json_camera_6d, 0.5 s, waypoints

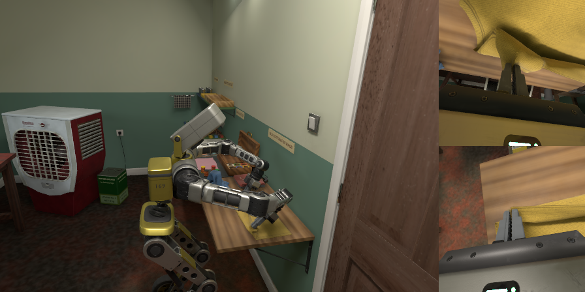R 171 390 1306, -71 70 7, -21 -31 93, 3. L 141 286 1529, -48 86 18, 21 31 -93, 4. Base. Camera 1570, 3 -95 -31
{"right": {"position": [0.171, 0.390, 1.306], "rotation": [-0.672, -0.645, -0.364, -0.209, -0.307, 0.928], "gripper": 0.003}, "left": {"position": [0.141, 0.286, 1.529], "rotation": [0.852, 0.410, 0.326, 0.208, 0.306, -0.929], "gripper": 0.004}, "base": [0.000, 0.000, 0.000]}

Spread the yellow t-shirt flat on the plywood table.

{"right": {"position": [0.159, 0.369, 1.295], "rotation": [-0.674, -0.646, -0.359, -0.209, -0.301, 0.931], "gripper": 0.001}, "left": {"position": [0.107, 0.245, 1.507], "rotation": [0.797, 0.498, 0.341, 0.208, 0.304, -0.930], "gripper": 0.006}, "base": [0.000, 0.000, 0.000]}
